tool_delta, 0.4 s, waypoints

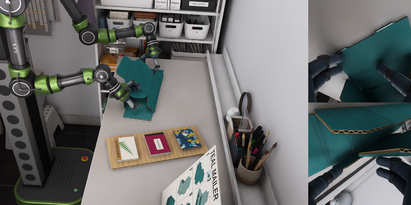R -35 855 1211, 67 53 52, -18 -56 81, 60, tips 0 -39 137, 12 37 138, -12 38 139. L 5 910 1567, -20 97 -15, 70 3 -71, 60, tips 0 39 138, 12 -38 138, -12 -38 139. Base. Camera 923, 3 59 81, 100 -5 0

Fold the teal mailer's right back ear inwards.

R420494532505548473501t500500500i500502501m500500500 L503500511501498500503t500504502i500501501m500500500 B500500500
